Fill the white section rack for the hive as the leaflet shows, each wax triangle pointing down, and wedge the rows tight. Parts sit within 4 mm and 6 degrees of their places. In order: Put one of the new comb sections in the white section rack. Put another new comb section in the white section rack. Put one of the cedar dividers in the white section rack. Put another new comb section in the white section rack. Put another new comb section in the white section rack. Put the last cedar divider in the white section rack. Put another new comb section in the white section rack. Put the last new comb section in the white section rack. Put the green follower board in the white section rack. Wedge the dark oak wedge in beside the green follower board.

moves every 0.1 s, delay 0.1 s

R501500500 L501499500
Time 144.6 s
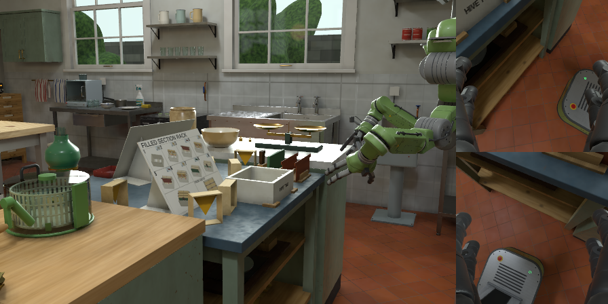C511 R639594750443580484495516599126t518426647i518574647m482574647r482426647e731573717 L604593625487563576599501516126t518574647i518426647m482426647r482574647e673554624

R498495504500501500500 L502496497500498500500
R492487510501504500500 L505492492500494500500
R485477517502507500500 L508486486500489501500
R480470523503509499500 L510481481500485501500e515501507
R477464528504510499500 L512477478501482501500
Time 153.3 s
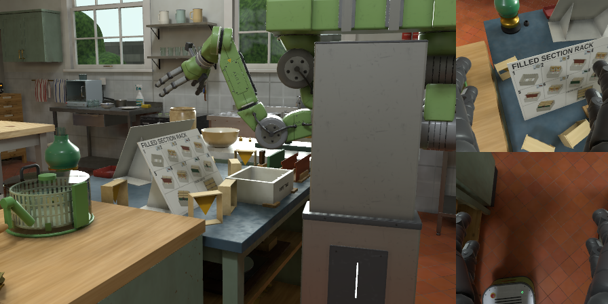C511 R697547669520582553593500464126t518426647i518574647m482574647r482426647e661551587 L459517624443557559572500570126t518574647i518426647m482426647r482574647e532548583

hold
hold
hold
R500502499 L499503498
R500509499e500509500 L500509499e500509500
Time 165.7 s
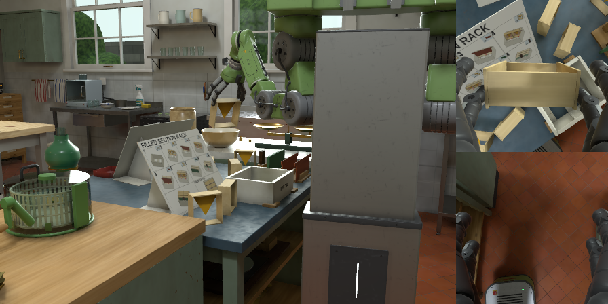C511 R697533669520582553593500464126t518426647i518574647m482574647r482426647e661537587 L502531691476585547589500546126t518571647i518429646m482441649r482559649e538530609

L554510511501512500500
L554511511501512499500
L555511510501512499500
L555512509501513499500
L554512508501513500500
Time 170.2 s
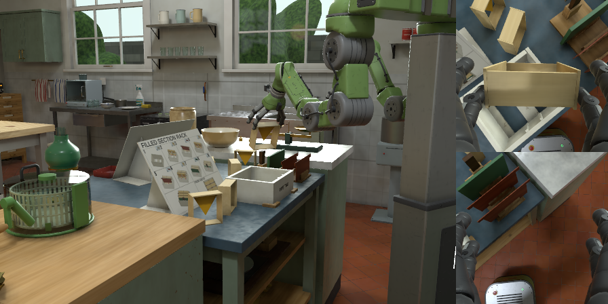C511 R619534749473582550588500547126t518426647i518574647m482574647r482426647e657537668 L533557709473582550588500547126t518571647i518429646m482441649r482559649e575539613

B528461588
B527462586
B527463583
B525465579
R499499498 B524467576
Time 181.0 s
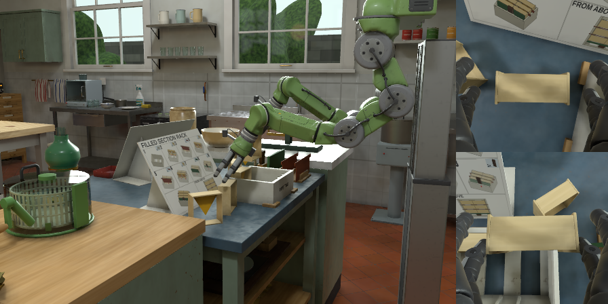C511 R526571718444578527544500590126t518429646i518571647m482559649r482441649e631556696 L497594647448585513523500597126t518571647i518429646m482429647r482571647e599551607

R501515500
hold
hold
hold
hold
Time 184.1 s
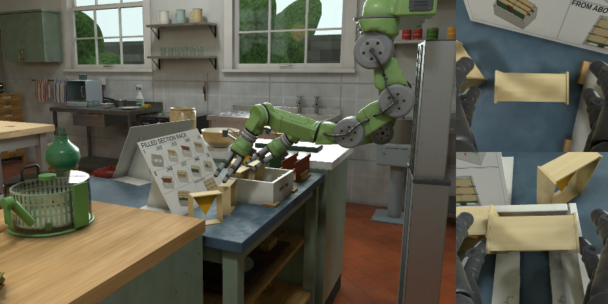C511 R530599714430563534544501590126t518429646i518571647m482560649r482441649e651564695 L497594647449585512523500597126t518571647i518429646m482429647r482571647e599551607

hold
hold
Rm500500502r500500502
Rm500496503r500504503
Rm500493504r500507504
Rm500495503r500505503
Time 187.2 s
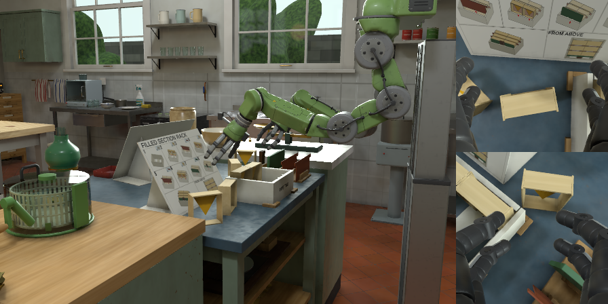C511 R541582745437576486468491594050t518464647i518530646m482530646r482469646e633556704 L491579651447582523540500592126t518571647i518429646m482429647r482571647e593548609

R526493524502481494500i500507502r500493502e484489527
R526492523501480494500r500488502e485489529
R526493524501480494500m500505501r500495500e486484530 Le500500500
R526493524502481493500
R526493523502481493500
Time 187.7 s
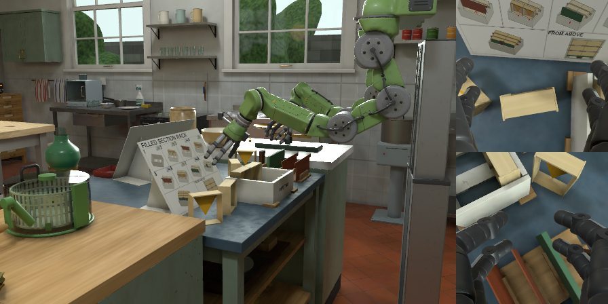C511 R554579756450582470440492580049t518467647i518532647m482533646r482468647e628551715 L491579651447582523540500592126t518571647i518429646m482429647r482571647e593548609

R525493523502480494500
R524493522502481494500
R524493521502482494500
R521493518502485495500
R517495513502488496500
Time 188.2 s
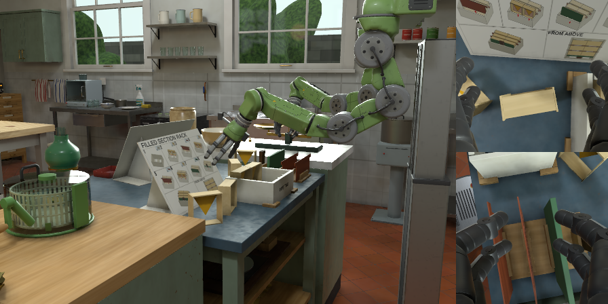C511 R568575769473587459415498552050t518467647i518533647m482533647r482467647e623534730 L491579651447582523540500592126t518571647i518429646m482429647r482571647e593548609

R511497507501492497500
R505498502
hold
R501499499
hold
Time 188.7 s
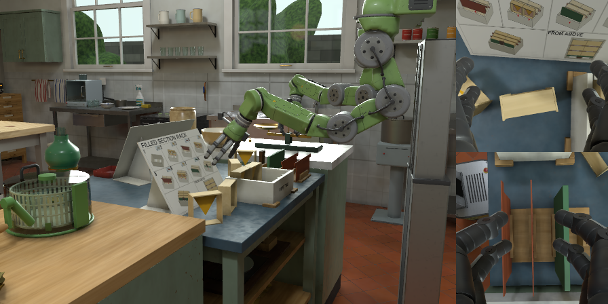C511 R572574772479588457410500544050t518467647i518533647m482533647r482467647e622529732 L491579651447582523540500592126t518571647i518429646m482429647r482571647e593548609

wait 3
R500499498
hold
hold
R501499498
hold
R501501498
R501511499e500507499
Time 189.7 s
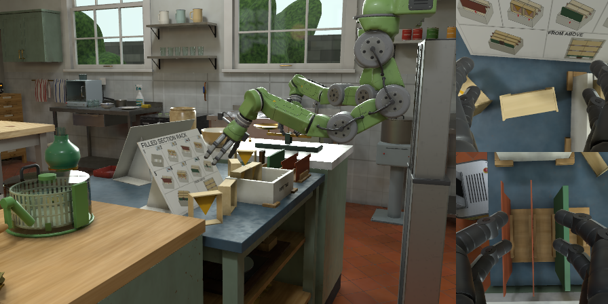C511 R571575772479588458410500544050t518467647i518533647m482533647r482467647e622529732 L491579651447582523540500592126t518571647i518429646m482429647r482571647e593548609

R501523499e500511499
R501537499
R501545499501500500500e501521498
R502547499
R502543499
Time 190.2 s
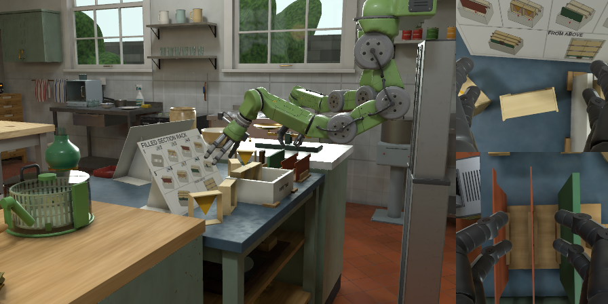C511 R572591772480588457410501544050t518467647i518533647m482533647r482467647e622535731 L491579651447582523540500592126t518571647i518429646m482429647r482571647e593549609

R501533499
R501524499
R500512499
hold
hold
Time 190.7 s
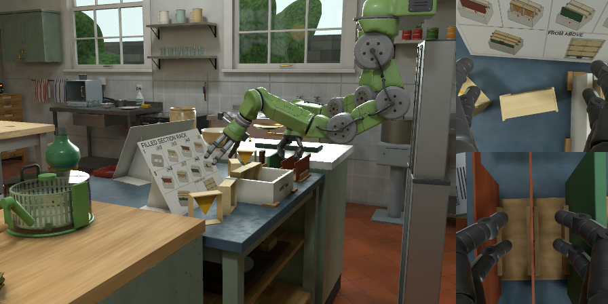C511 R572604772480588458410500544050t518467647i518533647m482533647r482467647e622543731 L491579651447582523540500592126t518571647i518429646m482429647r482571647e593549609

hold
Rt500518500i500488501m500488501r500511501
R501499499m500481495r500519495
Ri500487500m500481495r500519495
Ri500490499m500482494r500518494
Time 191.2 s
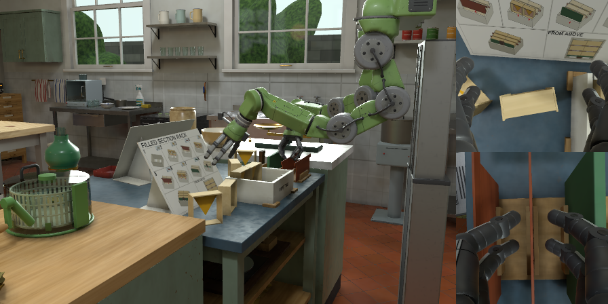C511 R572604772479588458410500544024t518483647i518523648m482519645r482480645e622543731 L491579651447582523540500592126t518571647i518429646m482429647r482571647e593549609

Ri500493499m500483493r500517493
Rm500484493r500515493
Rm500484491r500515492
Rm500484490r500516490
hold
hold
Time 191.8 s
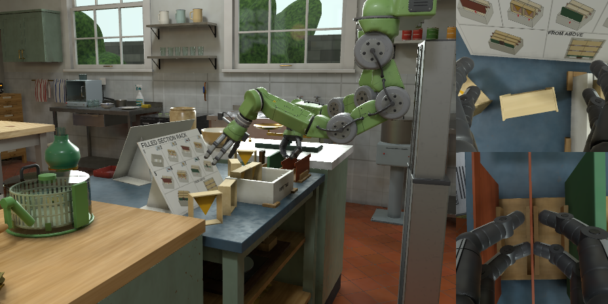C511 R572604772479588458410500544014t518485647i518515647m482506640r482493640e622543731 L491579651447582523540500592126t518571647i518429646m482429647r482571647e593549609

R501488499
R501474499
R500460498
R498453493
R489455481500501500500
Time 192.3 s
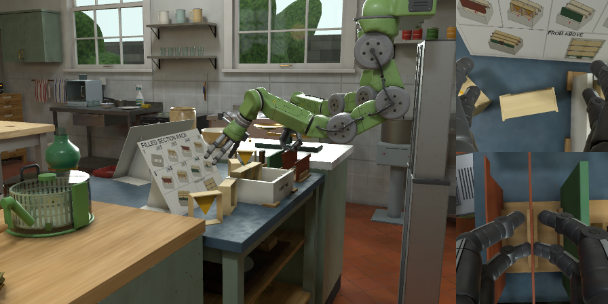C511 R572593772479589459410500544014t518485647i518515647m482506640r482493639e623539731 L491579651447582523540500592126t518571647i518429646m482429647r482571647e593549609

R480465467499502500500
R473477455499503500500e499494476
R471485451499504500500e499501474
R469489449499504500500e499507475 Le499499500
R469489449499504500500
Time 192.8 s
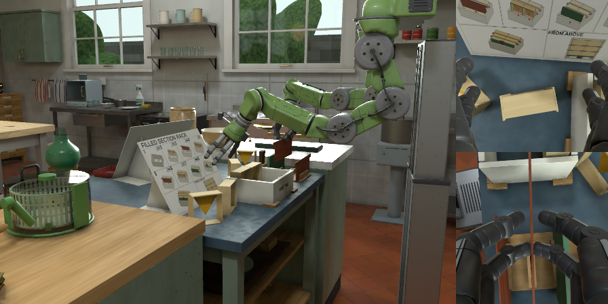C511 R560579753477589460413500549014t518485647i518515647m482506640r482493639e623532720 L491579651447582523540500592126t518571647i518429646m482429647r482571647e593549609

R470490449499504500500
R471490449499504500500
R473490448499504501500
R474489447499504501500
R476489446499504501500
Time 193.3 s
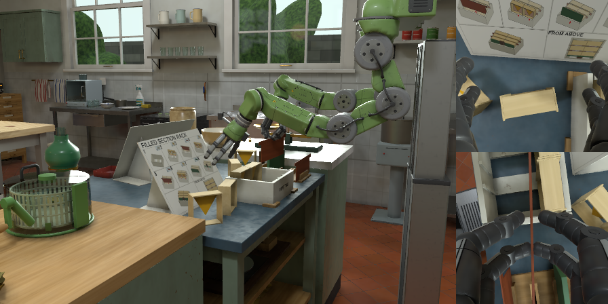C511 R543574725474589462417500555014t518485647i518515647m482506640r482493639e623533708 L491579651447582523540500592126t518571647i518429646m482429647r482571647e593548609

R479489445499504500500
R484490443499503500500
R488492444499503501500
R492505453499503501500
R496520465
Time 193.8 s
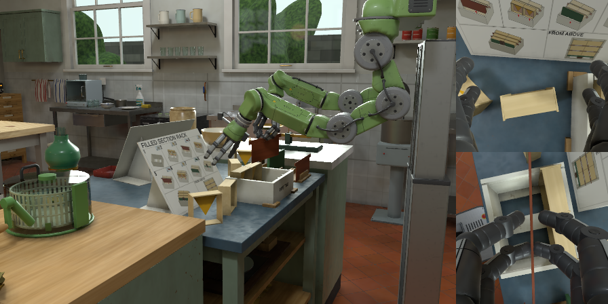C511 R535571698472589463420500560014t518485647i518515647m482506640r482493639e624535700 L491579651447582523540500592126t518571647i518429646m482429647r482571647e593548609

R499528481499501500500
R500525494500501501500
R501515500
hold
R501500500
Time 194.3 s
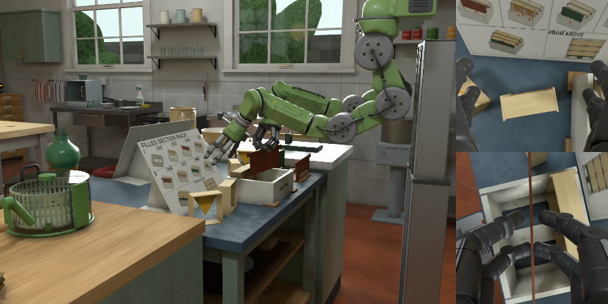C511 R534581693471588463421500561014t518485647i518515647m482506640r482493639e626539699 L491579651447582523540500592126t518571647i518429646m482429647r482571647e593548609

hold
R501501500
R501508500
R501516501e499513500 Le499499500
R502522501500499500500
R502523501500496500500
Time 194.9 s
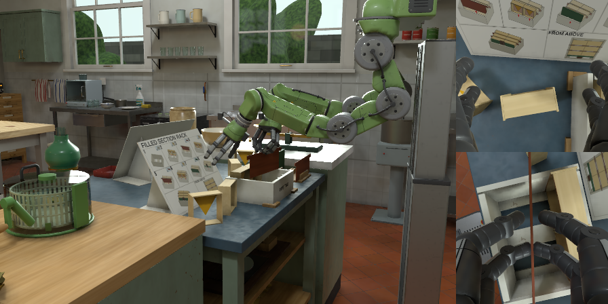C511 R534585693471588463421500561014t518485647i518515647m482506640r482493639e626543699 L491579651447582523540500592126t518571647i518429646m482429647r482571647e593548609

R502523500500493500500
R502523499500491500500
R502523499500490500500
R501522499500491500500
R501520499500493500500
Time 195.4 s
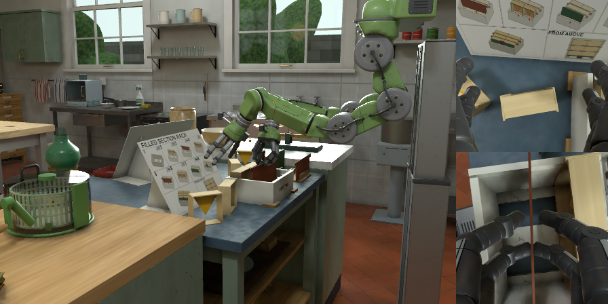C511 R535598693477588459413500550014t518485647i518515647m482506640r482493639e624546700 L491579651447582523540500592126t518571647i518429646m482429647r482571647e593548609

R501516500500495500500
R502509500
hold
hold
hold
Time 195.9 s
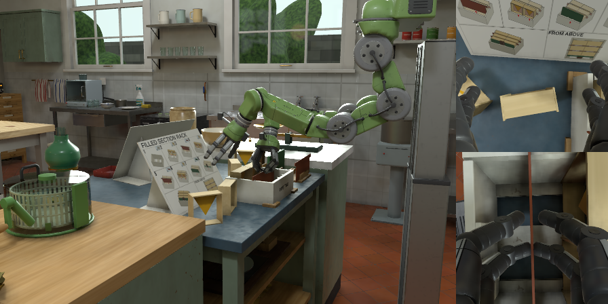C511 R535603693480588458410501545014t518485647i518515647m482506640r482493639e623548700 L491579651447582523540500592126t518571647i518429646m482429647r482571647e593548609

hold
hold
R500500500
hold
R501500501
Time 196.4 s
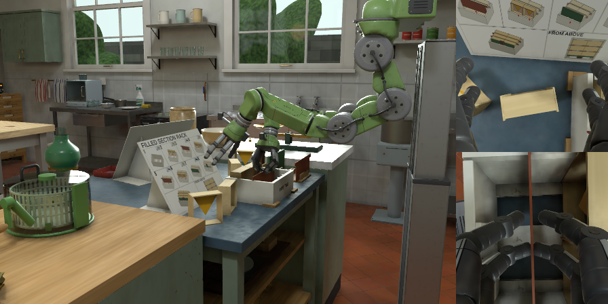C511 R535603693480588458411501545014t518485647i518515647m482506639r482493639e622548700 L491579651447582523540500592126t518571647i518429646m482429647r482571647e593548609

hold
R501500500
hold
Rm500513503r500487503
hold
Rm500514503r500486503
Rm500508503r500493503
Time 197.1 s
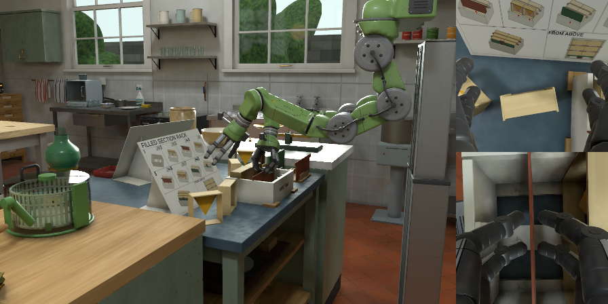C511 R535604693480588458411501545014t518485647i518515647m482516642r482484641e622548700 L491579651447582523540500592126t518571647i518429646m482429647r482571647e593548609

Rm500499503r500501503
Rm500495503r500506503
Rr500505502
Rr500504502
Rm500498501
